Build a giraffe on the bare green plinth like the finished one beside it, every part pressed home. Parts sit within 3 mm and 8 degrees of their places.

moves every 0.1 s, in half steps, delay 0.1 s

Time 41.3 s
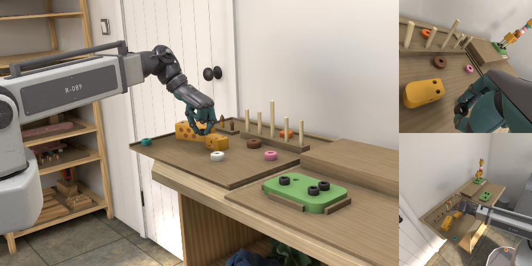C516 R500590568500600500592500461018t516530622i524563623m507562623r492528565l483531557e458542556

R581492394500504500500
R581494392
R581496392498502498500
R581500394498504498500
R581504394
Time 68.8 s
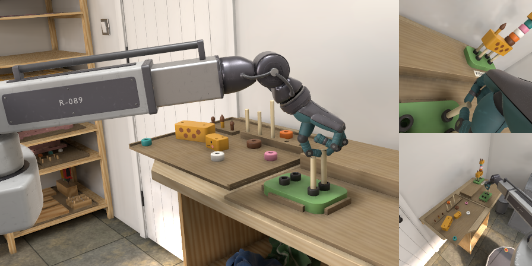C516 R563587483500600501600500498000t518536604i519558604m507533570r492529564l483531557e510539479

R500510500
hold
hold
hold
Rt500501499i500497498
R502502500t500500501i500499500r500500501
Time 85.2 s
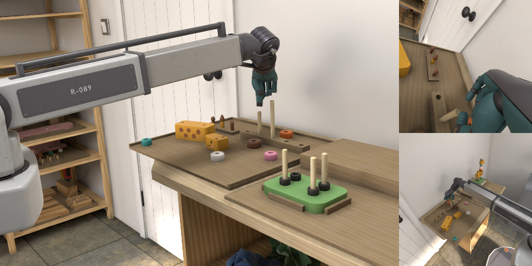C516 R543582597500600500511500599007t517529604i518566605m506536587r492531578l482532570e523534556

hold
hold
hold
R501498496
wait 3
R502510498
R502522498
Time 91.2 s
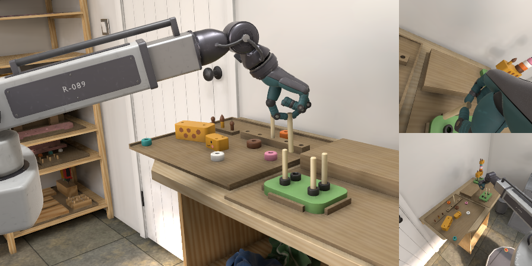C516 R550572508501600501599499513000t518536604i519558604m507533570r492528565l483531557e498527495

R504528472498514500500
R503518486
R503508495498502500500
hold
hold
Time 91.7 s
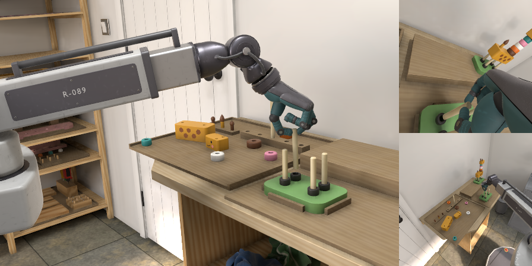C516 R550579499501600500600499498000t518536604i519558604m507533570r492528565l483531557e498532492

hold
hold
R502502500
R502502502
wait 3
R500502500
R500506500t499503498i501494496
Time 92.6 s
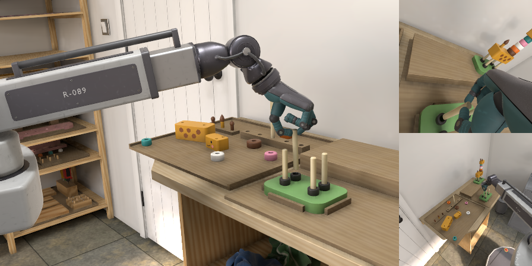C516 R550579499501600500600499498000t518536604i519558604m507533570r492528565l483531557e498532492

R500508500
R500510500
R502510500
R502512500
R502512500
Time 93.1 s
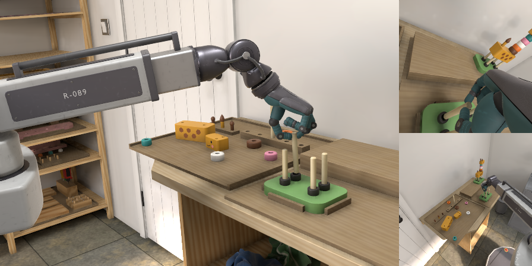C516 R550581499501600500600499498000t517536604i519558604m507533570r492528565l483531557e498534492

R502510498
R502510498
R500512500
R500512500
R502512500
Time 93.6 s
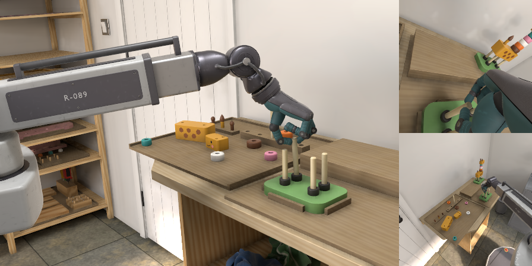C516 R550584499501600500600499498000t517536604i519558604m507533570r492528565l483531557e498537492

R502512500
R502512500
R500512500
R500510500
R502508500
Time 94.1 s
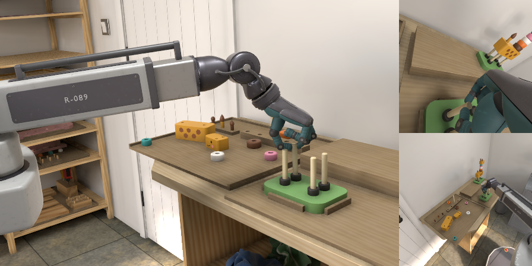C516 R550588499501600500600499498000t517536604i519558604m507533570r492528565l483531557e498539492

hold
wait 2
R500502498t500501499i501497499r500500499
R500504498t500500499i500501500r500500501l500500501
Rt500499500r499500500l499500500
Rt500499500r500500499l501500500
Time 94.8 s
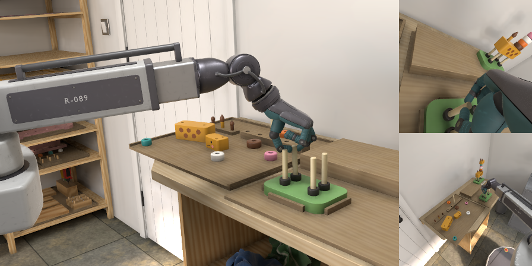C516 R550589499501600500600499498000t517536604i519559604m507533570r492528565l483531557e498540492

Rt500499500i499500500r500500499l501500500
Rt500498500i500501500l501500500
Rt500494500i499505501m500500501r500500501l500500501
R502498500t500493502i499507501m500502505r500501506l500500502
R502484500t500496500i499505501m500501510l500500508
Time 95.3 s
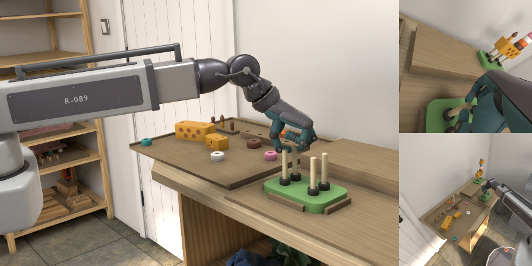C516 R550589499501600500600499498000t517533604i519561604m507533570r492528565l483531557e498540492

R502470500502498498500t500500499i500502500m500502512l500500508
R500458500503488495500m500501507r499502507l500501509
R500454498506474489500m500502505r499502506
R498466498509460484500m500501503r500501503l500501505
R498480498514452480500m499501504r500501502
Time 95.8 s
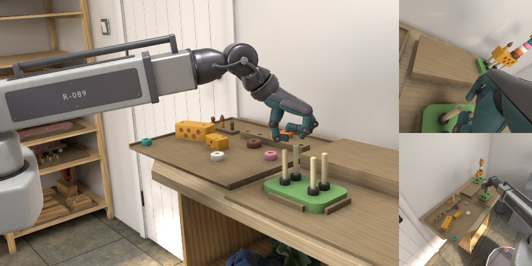C516 R550580499505600502600495507006t517530604i518566605m507535582r491531576l482531567e496535489

R499488496516452481500l500501502
R501490494518456483500m500501502l500501502
R501492496515464487500
R501494496512474492500
R502496498509484496500m500500501
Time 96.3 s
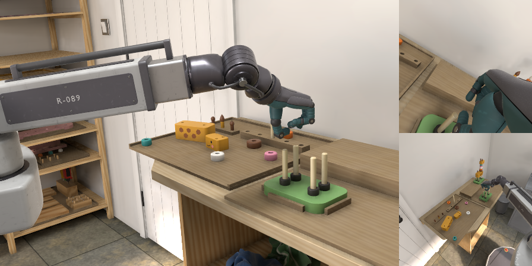C516 R550576499516597520587476544006t517530604i518566605m506536586r491532578l482532570e495537474

R502498500505490497500
R502500500
hold
hold
hold
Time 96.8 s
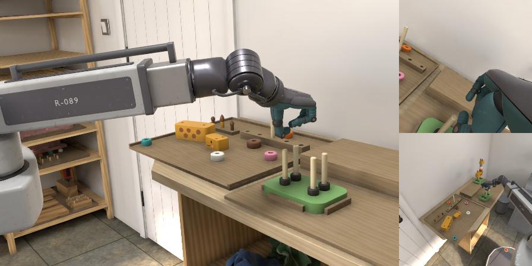C516 R550575499517595525582472550006t517530604i518566605m506536587r491532578l482532570e496538470

Rt505502502i500503501m500501502
Rt526515503i498523508m499508515r499503509l500501502
Rt543532496i501550504m496553536r496527533l496509517
Rt543548482i504563491m497591524r493575536l486539532
Rt522555471i508548484m498600494r492599509l481575517
Rt499546471i508527482m502567476r495578488l483573498
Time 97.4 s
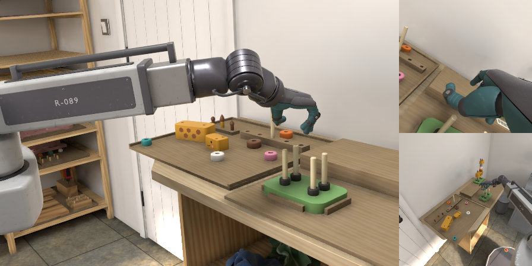C516 R550575499517595525582472550031t565566598i519622607m502602624r486577618l477554596e496538470

Rt487528482i505508493m502520488l490543488
Rt489512493i501497503m501501498r500510492
Rt495495505i494474520m500478515r500497502l499503498
Rt494478512i492445527m499435516r502462518l500487508
Rt484464512i493426518m501407494r506415505l509447510
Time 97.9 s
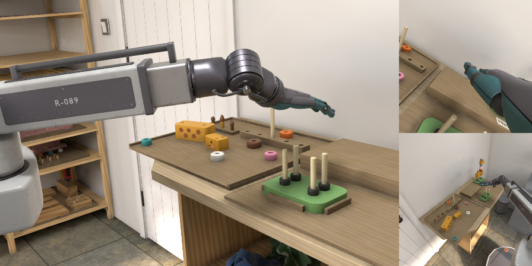C516 R550575499517595525582472550013t556600578i522623609m504632612r483632602l462612589e496538470

Rt472455501i497440506m502420475r508408478l516427492
Rt473463496m503455466l515437475
Rt480475494i501489498r503476474l512470475
Rt492490497l507493487
Rt496497497i500497499m500498496r501496492l503497493
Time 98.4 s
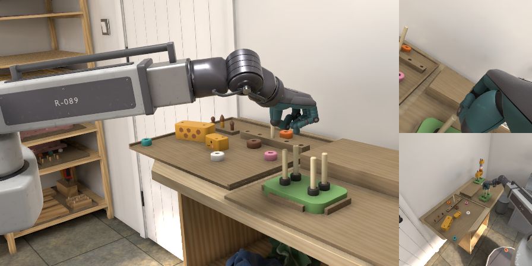C516 R550575499517595525582472550000t524547583i517555621m506538590r491534585l479534577e496538470

R500508500t498498498i501495499l502498495
R500520498502500500500
R500524498r500500498
R500524498l500500499
R500520500
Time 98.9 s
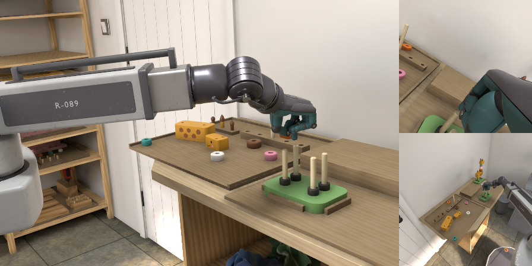C516 R550579499517595526582472550000t522545580i518550619m506537587r491531578l481532571e496541470

R502516500
R502514500
R502514500
R500518500
R502524500
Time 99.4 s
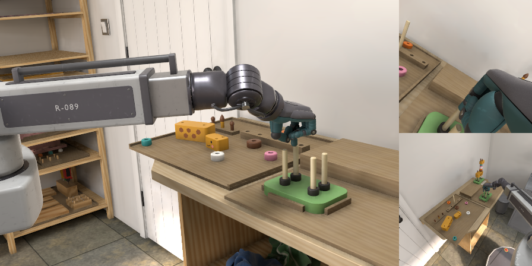C516 R550582498517595526582471550000t522545580i518550619m506537587r491531578l481532571e496544470

R502528500i499500500
R504530503
R504530503i500498499
hold
Ri500497499
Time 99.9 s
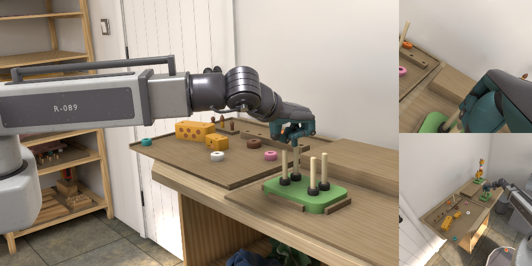C516 R549582498518595527582470550000t522545580i517551620m506537587r491531578l481532571e496545469

hold
hold
R502522500i500497499
R502510500
R498494498
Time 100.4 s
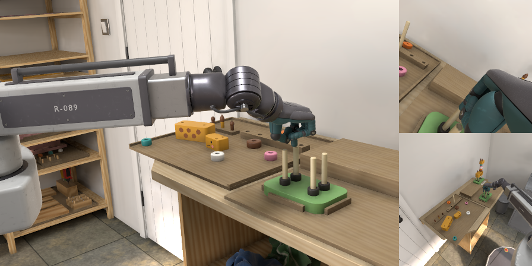C516 R550582498518595526582471550000t522545580i518550619m506537587r491531578l481532571e496545469

R489476492i500497499
R475472481498498502500i500499500
R464486474497498504500i500501500
R472504478
R486516487
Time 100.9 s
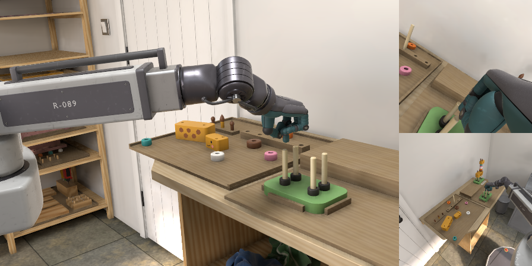C516 R544578494516596525582473551000t522545580i518549619m506537587r491531578l481532571e492540467

R497518495
R500516500
R502514500
R502514500498500500500
R502516500
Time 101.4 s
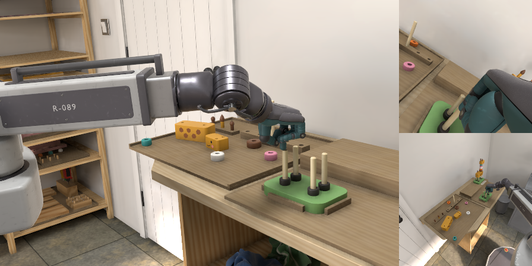C516 R543582493516596525582473551000t522545580i518549619m506537587r491531578l481532571e490543465

R502522500
R502526500
R504528501
R504528503
hold
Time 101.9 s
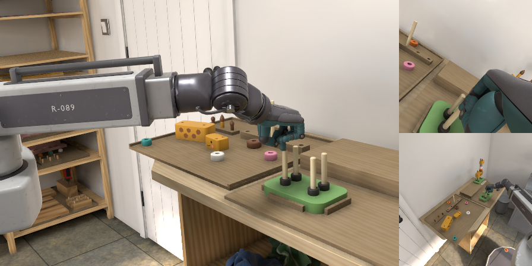C516 R542582493517595525582472551000t522545580i518550619m506537587r491531578l481532571e489544465

hold
hold
R504514501
R504500499
R510478492
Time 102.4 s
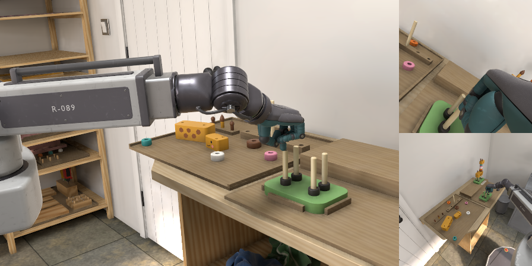C516 R543582493517595525582473551000t522545580i518550619m506537587r491531578l481532571e489544465

R519456477500500502500
R536460454
R550482437
R549508440
R538524455
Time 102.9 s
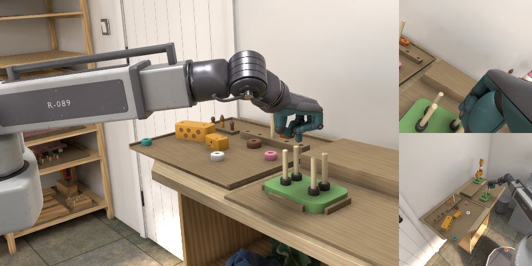C516 R551575482516596524582474551000t522545580i518550619m506537587r491531578l481532571e497537458

R522528474
R511524488
R505520497
R502514500
R500514500
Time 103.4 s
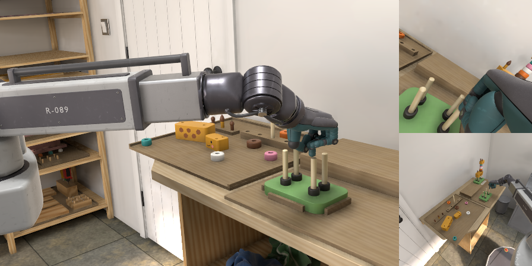C516 R555581477515596524582474551000t522545580i518550619m506537587r491531578l481532571e502542452

R500514500
R502518500
R504524503
R504526503
R502526500
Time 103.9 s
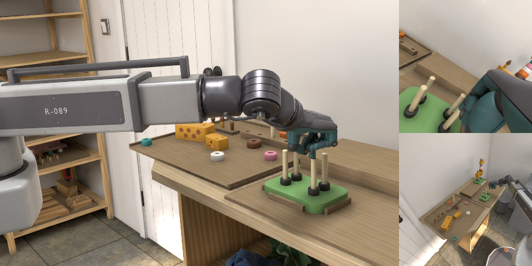C516 R555582477517595525582473551000t522545580i518550619m506537587r491531578l481532571e502544452

R502528500
hold
hold
R504516503
R504504503
R511488508
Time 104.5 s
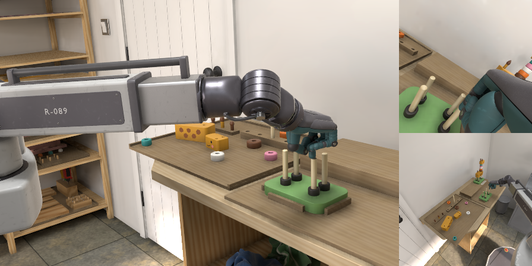C516 R555582477516596525582473551000t522545580i518550619m506537587r491531578l481532571e502544452

R520472514
R528476522
R533496527
R526512522502502500500
R514516511
